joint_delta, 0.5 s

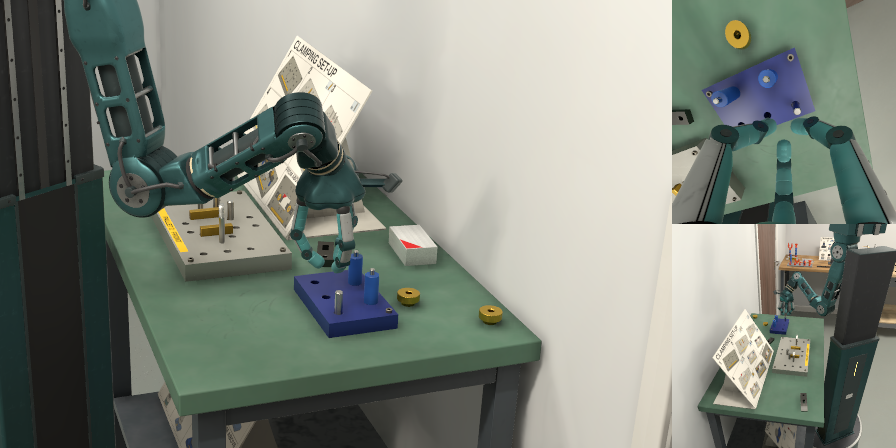R joints -20 6 119 42 -106 121, 367 186 104, 4 4 -100, 12 -99 -3, 21, tips 0 -19 153, 16 9 153, -16 10 152. Torso joints 812. Base. Camera 1321 -997 787, -58 72 -38, 77 64 3

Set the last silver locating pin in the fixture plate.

R519538429490495491501t500500500i500500500m500500500 B500500500
